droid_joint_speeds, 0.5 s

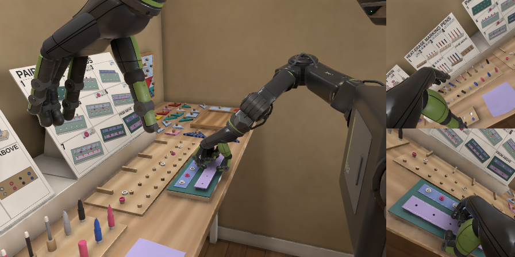R joints 109 61 -116 134 -127 61 -92, 421 -179 21, 0 15 -99, 100 0 0, 14, tips 17 26 106, 17 68 108, 6 44 69, -10 41 61, -21 40 55. L joints -4 133 33 103 119 -69 35, 423 285 327, 0 0 -100, -100 0 0, 96, tips 15 12 123, 21 -106 124, 4 -106 125, -13 -107 122, -28 -104 102. Torso joints 333. Base. Camera 214 566 435, 31 -89 -34, -94 -33 0

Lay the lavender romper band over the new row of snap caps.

[-0.03, 0.00, -0.01, 0.00, -0.04, -0.01, 0.02, 0.87, 0.000, 0.000, 0.000, 0.000, 0.000, 0.000, 0.000, 0.000, 0.000, 0.000, 0.000, 0.000, 0.000, 0.000, 0.000, 0.00, 0.00, 0.00, 0.00, 0.00, 0.00, 0.00, 0.00, 0.000, 0.000, 0.000, 0.000, 0.000, 0.000, 0.000, 0.000, 0.000, 0.000, 0.000, 0.000, 0.000, 0.000, 0.000, 0.000, 0.000, 0.000, 0.000]
